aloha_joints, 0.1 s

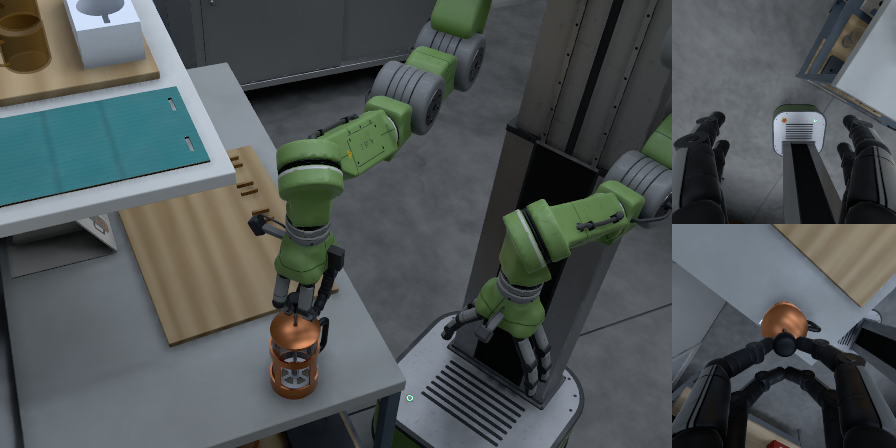R joints -12 19 64 27 126 140 -57, 599 -93 1054, 0 0 -100, -97 -25 0, 21, tips 19 -17 147, 18 20 147, -18 6 143, -18 -5 143. L joints -8 -32 78 67 122 146 -141, 435 145 986, 1 -2 -100, -2 -100 2, 126, tips 18 74 147, 18 -74 147, -18 -74 147, -18 74 147. Torso joints 801. Base. Camera 1134 372 1901, -57 -44 -69, -65 76 4
[-0.139, -0.558, 1.361, 1.164, 2.138, 2.544, -2.460, 1.00, 0.018, 0.074, 0.147, 0.018, -0.074, 0.147, -0.018, -0.074, 0.147, -0.018, 0.074, 0.147, -0.201, 0.329, 1.110, 0.463, 2.199, 2.438, -0.988, 0.16, 0.019, -0.017, 0.147, 0.018, 0.020, 0.147, -0.018, 0.006, 0.143, -0.018, -0.005, 0.143, 0.801, 0.000, 0.000, 0.000]

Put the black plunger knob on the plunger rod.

[-0.139, -0.558, 1.361, 1.165, 2.138, 2.544, -2.460, 1.00, 0.018, 0.074, 0.147, 0.018, -0.074, 0.147, -0.018, -0.074, 0.147, -0.018, 0.074, 0.147, -0.201, 0.322, 1.097, 0.477, 2.210, 2.423, -0.977, 0.04, 0.019, -0.002, 0.141, 0.016, -0.002, 0.138, -0.018, -0.002, 0.139, -0.018, 0.003, 0.139, 0.801, 0.000, 0.000, 0.000]
